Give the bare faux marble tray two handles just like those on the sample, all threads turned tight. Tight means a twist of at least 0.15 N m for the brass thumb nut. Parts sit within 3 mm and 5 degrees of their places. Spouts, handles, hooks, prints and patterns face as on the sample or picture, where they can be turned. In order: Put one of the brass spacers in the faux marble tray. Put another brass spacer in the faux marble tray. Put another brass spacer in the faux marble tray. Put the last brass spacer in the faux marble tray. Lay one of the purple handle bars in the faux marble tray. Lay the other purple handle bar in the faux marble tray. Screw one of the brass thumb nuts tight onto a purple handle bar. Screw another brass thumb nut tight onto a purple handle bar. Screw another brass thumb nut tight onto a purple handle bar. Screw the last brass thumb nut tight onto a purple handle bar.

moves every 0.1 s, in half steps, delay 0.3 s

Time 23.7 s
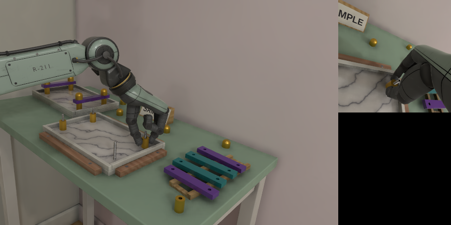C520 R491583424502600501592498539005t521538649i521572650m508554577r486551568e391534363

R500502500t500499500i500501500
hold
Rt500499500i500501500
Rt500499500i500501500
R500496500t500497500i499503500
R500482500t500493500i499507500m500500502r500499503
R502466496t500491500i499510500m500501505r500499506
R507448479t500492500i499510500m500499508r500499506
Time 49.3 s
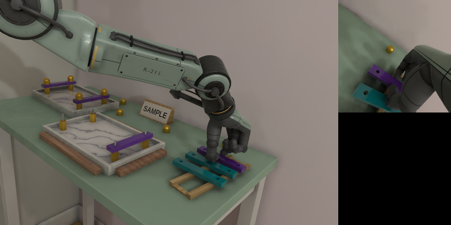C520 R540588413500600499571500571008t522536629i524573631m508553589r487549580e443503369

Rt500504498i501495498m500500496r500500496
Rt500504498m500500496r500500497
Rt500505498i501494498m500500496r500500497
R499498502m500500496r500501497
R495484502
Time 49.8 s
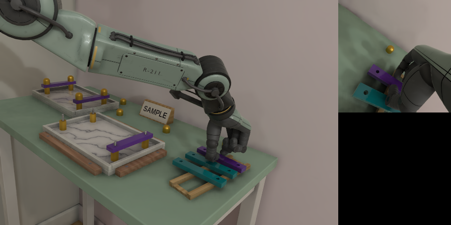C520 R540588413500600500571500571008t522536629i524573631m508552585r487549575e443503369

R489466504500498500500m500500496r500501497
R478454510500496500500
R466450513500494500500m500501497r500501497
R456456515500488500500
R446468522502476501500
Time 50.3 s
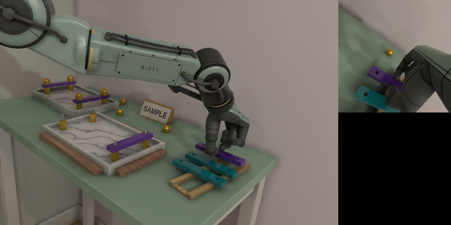C520 R539583414500600500570500572007t522536629i524573631m508552579r486550571e440507368

R436480526501466503500m500501499r500501498
R427490526499464502500
R423494529499462502500
R420496532501462503500
R420498532501462503500
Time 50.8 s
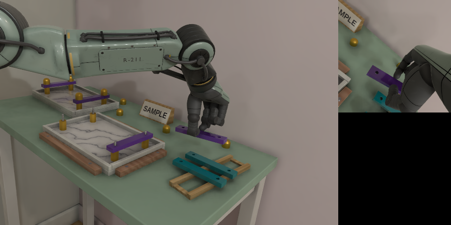C520 R524574420501600500554500584008t522536629i524573631m508554576r486551568e430516367

R421500530499462502500
R421498530499462502500
R419498529501462503500
R420496532501462503500
R420496532501462503500
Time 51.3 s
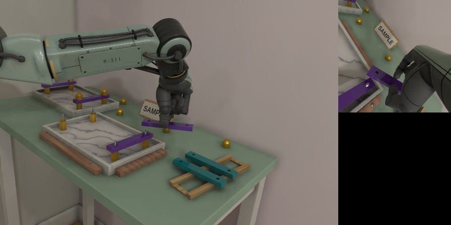C520 R502573428501600499522501598008t522536629i524573631m508554576r486551567e420522368

R420496532501462503500
R421498530499462502500
R421498530499462502500
R421498530501462503500
R420498532501462503500
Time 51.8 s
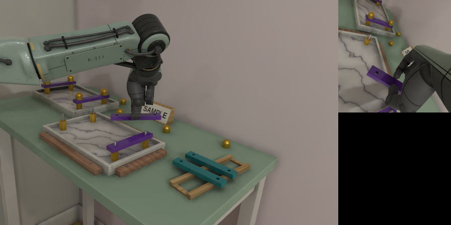C520 R480572436501600500486500599008t522536629i524573631m508554576r486551567e413526370

R420498532499462502500
R421498530499462502500
R421498530501462503500
R422496531501464503500
R426496528500466500500
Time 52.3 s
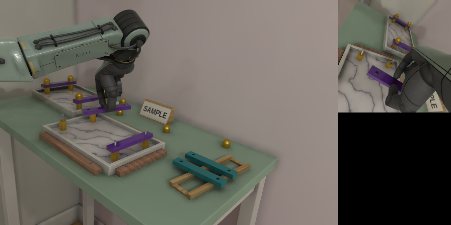C520 R458571444501600499452501588008t522536629i524573631m508554576r486551567e407527373

R437498524500470500500
R454498519501478503500
R473498512501486503500
R489500504
R498500499
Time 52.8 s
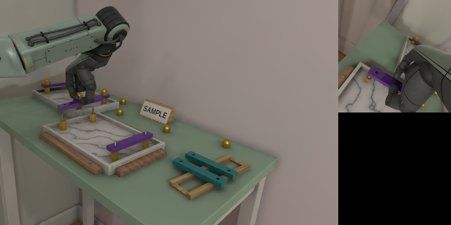C520 R439570452501600500427501568008t522536629i524573631m508554576r486551567e401528378

hold
hold
R499498502498502504500
R498496504497502507500
R500496504497504507500
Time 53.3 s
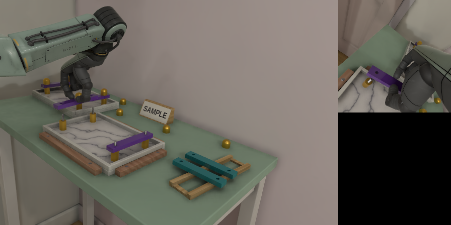C520 R436570452500600500424500565008t522536629i524573631m508554576r486551567e401528379

R500496504498504505500
R499496502500502504500
hold
R500500500500500500500
hold
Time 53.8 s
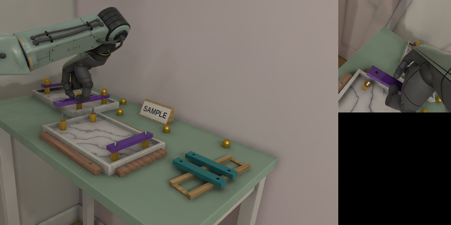C520 R436569453495600498426498567008t522536629i524573631m508554576r486551567e403527380

R500502500
R504512495
R510524493
R510526493
R506524496
R503520499
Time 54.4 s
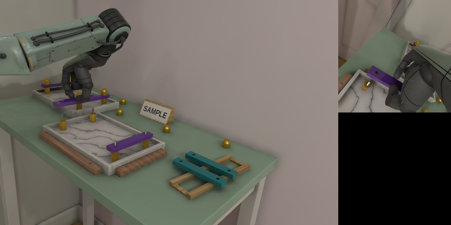C520 R436570453494600498426497567008t522536629i524573631m508554576r486551567e403527380

R500514500
R498506499
hold
R500500500
hold
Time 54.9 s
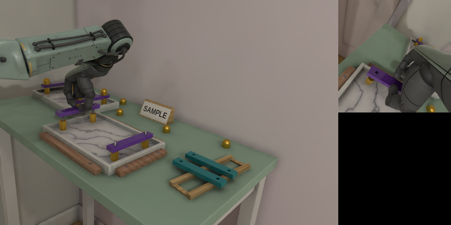C520 R438577452494600498426497567008t522536629i524573631m508554576r486551567e403527380

R500502500
R500508500
R500516500
R500518500
R500514500
R500508500t502505498
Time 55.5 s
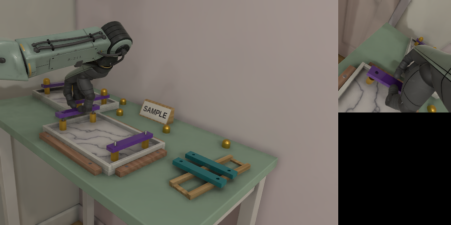C520 R438578452494600498426497567008t522536629i524573631m508554576r486551567e403527379

hold
hold
R500502500t500502499i500497498
R500504500t499500500i500500501
Rt500499500i500501500
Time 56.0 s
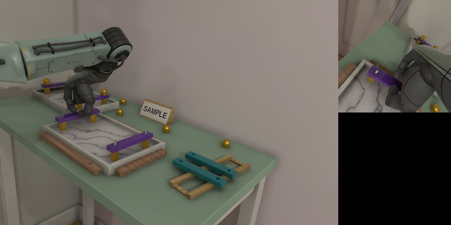C520 R438581452494600498426497567008t523536629i524573631m508554576r486551567e403527379

Ri500501500
R500502500t500498500i500502500
R500498500t500498500i500502500
R500484500t500494501i500506500m500500501r500500501
R500468500t500492502i499509500m500499506r500498506
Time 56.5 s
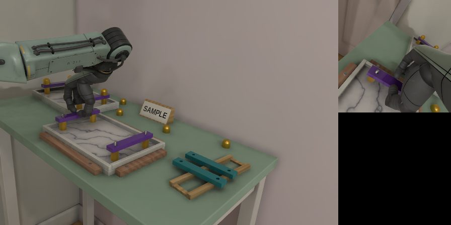C520 R438581452495600498426497567009t523535629i524574631m508554576r486551567e403527379

R500450500t499490501i498511499m500498509r500497508
R500440500t498490504i497511501m500498509r500497508
R500448500t496490509i497511506m500500507r500499507
R500464500t496493509i497509509m500501505
R500482500r500500503
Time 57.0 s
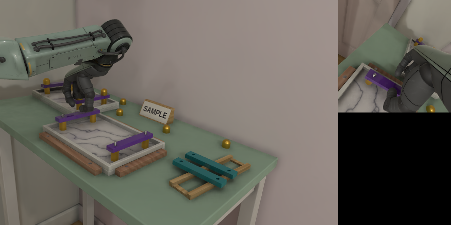C520 R438574452495600498426497567022t522527630i523583631m508553581r487549572e403527380

Rt500499501
R500500500r500500501
hold
Rt501500500
Rt501497502i501504504m500500505
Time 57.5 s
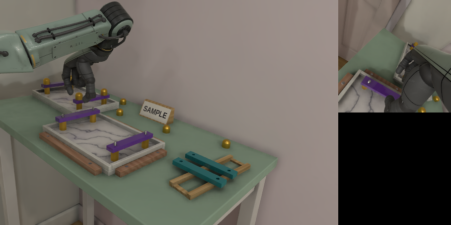C520 R438566452495600498426497567039t518516639i520596640m508553589r487548579e404526380

Rt502489507i503514509m498505526
Rt501479510i504519510m498533552
Rt499476507i508522506m500560553
Rt497482502i506512502m502560534
Rt499491499i506508499m501544510
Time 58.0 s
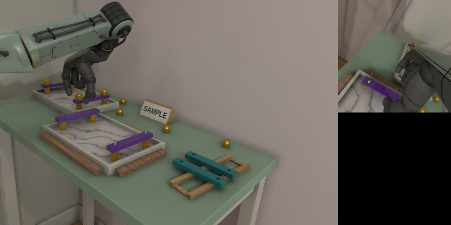C520 R438566452494600498426497567050t521510643i521605647m506553605r486548580e404526380

Rt500496499m501522500
hold
R501500503t500502501i501497501m500497500
R505498509500506500500t500506501i501493501m500491500
R512496517500514500500t500510501i500490500m500488500
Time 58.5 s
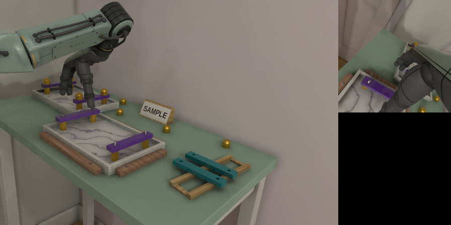C520 R438566452494600498426497567115t519487648i530624649m508624650r486548580e404526380

R522494530500522500500t500512501i500489500m500489500
R529492542501528498500i500490499m500489500
R533490548501532498500t500506499i500490500m500489500
R534488551501536498500t500503498i500489500m500488500
R534488551503536499500t500506499i500489500m500488500
